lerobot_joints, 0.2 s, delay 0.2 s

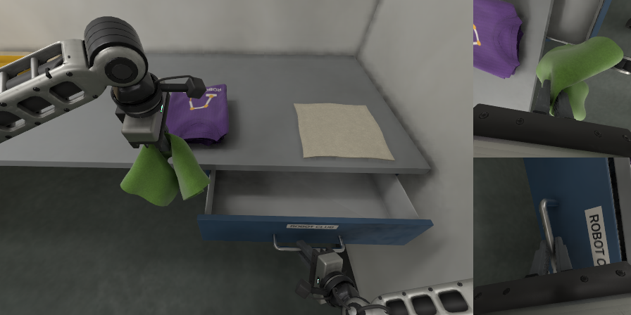R joints 37 47 -117 99 -54 -57 46, 338 -173 683, 81 29 -52, 54 -1 84, 12. L joints 69 40 -66 114 65 -100 -23, 444 145 976, 24 0 -97, -97 0 -24, 8. Torso joints 431. Base. Head 0 49. Camera 118 0 1302, 66 0 -75, 0 -100 0
{"right_j1.pos": 36.5, "right_j2.pos": 46.8, "right_j3.pos": -116.5, "right_j4.pos": 98.8, "right_j5.pos": -54.3, "right_j6.pos": -57.3, "right_j7.pos": 46.4, "right_grip.pos": 11, "left_j1.pos": 68.7, "left_j2.pos": 39.7, "left_j3.pos": -65.9, "left_j4.pos": 114.0, "left_j5.pos": 65.4, "left_j6.pos": -100.3, "left_j7.pos": -23.4, "left_grip.pos": 8, "t1.pos": 431.4, "forward.pos": 0.0, "left.pos": 0.0, "turn_left.pos": 0.0, "pan.pos": 0.0, "tilt.pos": 48.7}

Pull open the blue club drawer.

{"right_j1.pos": 36.5, "right_j2.pos": 47.0, "right_j3.pos": -116.6, "right_j4.pos": 98.9, "right_j5.pos": -54.5, "right_j6.pos": -57.3, "right_j7.pos": 46.5, "right_grip.pos": 8, "left_j1.pos": 68.7, "left_j2.pos": 39.7, "left_j3.pos": -65.9, "left_j4.pos": 114.2, "left_j5.pos": 65.4, "left_j6.pos": -100.4, "left_j7.pos": -23.1, "left_grip.pos": 1, "t1.pos": 431.5, "forward.pos": -15.8, "left.pos": 0.0, "turn_left.pos": 0.0, "pan.pos": -0.1, "tilt.pos": 48.6}
